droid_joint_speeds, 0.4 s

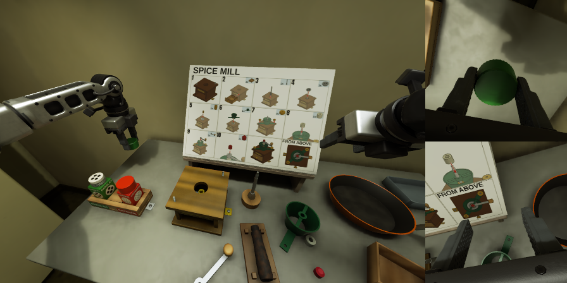R joints 118 73 -97 135 -106 85 70, 420 -274 1067, 61 -8 -78, -14 -99 -1, 61. L joints 91 49 -85 69 -92 95 110, 537 356 952, 0 0 -100, 100 0 0, 47. Torso joints 380. Base. Camera 127 8 1269, 81 7 -58, 9 -100 0

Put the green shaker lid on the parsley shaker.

[0.00, 0.00, 0.00, 0.00, 0.00, 0.00, 0.00, 0.44, 0.07, 0.33, 0.07, 0.53, 0.06, 0.14, 0.87, 0.63, 0.000, 0.000, 0.000, 0.000]
